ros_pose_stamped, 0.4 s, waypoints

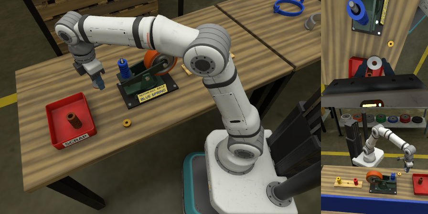R 596 -166 204, 0 -1 -100, -68 73 -1, 43. Base. Camera 320 321 741, 6 -57 -82, -100 -3 -6
pose: {position: {x: 0.5956, y: -0.1659, z: 0.2039}, orientation: {x: -0.365, y: 0.931, z: -0.004, w: 0.000}}
gripper: {position: 0.0430}
base: {forward: 0.0000, left: 0.0000, turn_left: 0.000}

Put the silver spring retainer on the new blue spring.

pose: {position: {x: 0.5570, y: -0.2223, z: 0.2581}, orientation: {x: -0.724, y: 0.690, z: -0.001, w: -0.006}}
gripper: {position: 0.0337}
base: {forward: 0.0002, left: 0.0000, turn_left: 0.000}
